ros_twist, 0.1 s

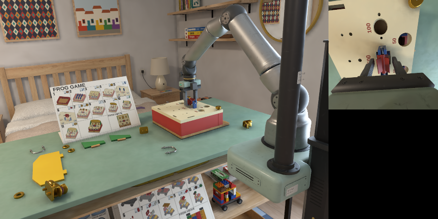R 609 34 125, 0 0 -100, 4 -100 0, 52. Base. Camera -511 751 502, 86 -42 -29, -46 -88 -7

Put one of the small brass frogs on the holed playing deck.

twist: {linear: {x: 0.000, y: 0.000, z: 0.066}, angular: {x: 0.00, y: 0.00, z: 0.00}}
gripper: {position: 0.052}
cmd_vel: {linear: {x: 0.000, y: 0.000}, angular: {z: 0.00}}
